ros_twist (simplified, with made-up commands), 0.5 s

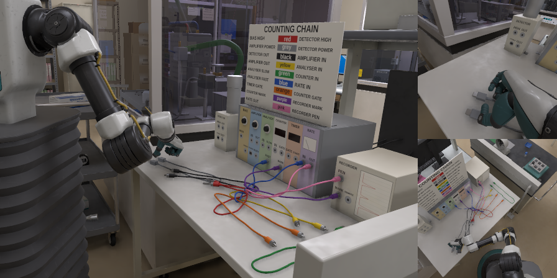R 401 -323 831, 25 42 -87, 86 -50 1, 19, tips 17 23 106, 17 71 108, 6 43 74, -10 40 66, -21 40 59. Base. Camera -853 -670 1266, 95 13 -27, 14 -99 3

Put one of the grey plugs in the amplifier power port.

twist: {linear: {x: 0.061, y: 0.065, z: -0.053}, angular: {x: -0.49, y: 0.28, z: 0.04}}
gripper: {position: 0.019}
thumb: {thumb_x: 0.000, thumb_y: 0.000, thumb_z: 0.000}
index: {index_x: 0.000, index_y: 0.000, index_z: 0.000}
middle: {middle_x: 0.000, middle_y: 0.000, middle_z: 0.000}
ring: {ring_x: 0.000, ring_y: 0.000, ring_z: 0.000}
little: {little_x: 0.000, little_y: 0.000, little_z: 0.000}
cmd_vel: {linear: {x: 0.000, y: 0.000}, angular: {z: 0.000}}
